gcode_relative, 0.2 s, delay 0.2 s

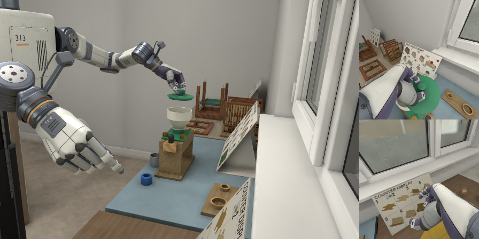R 567 -311 355, 50 50 -71, 71 -70 0, 40, tips 15 9 124, 15 85 125, 6 44 74, -10 40 66, -22 39 59. L 511 382 363, 50 -31 -81, -53 -85 0, 7, tips 16 -30 124, 16 -60 125, 6 -45 63, -10 -43 56, -22 -42 51. Base. Camera 818 -763 585, -25 93 -28, 96 27 5

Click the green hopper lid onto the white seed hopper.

T1 G91 G1 X0.0 Y0.0 Z0.0 A0.0 B0.0 C0.0 S39.6
T2 G91 G1 X-6.2 Y18.2 Z-21.5 A-0.1 B0.0 C0.5 S0.0
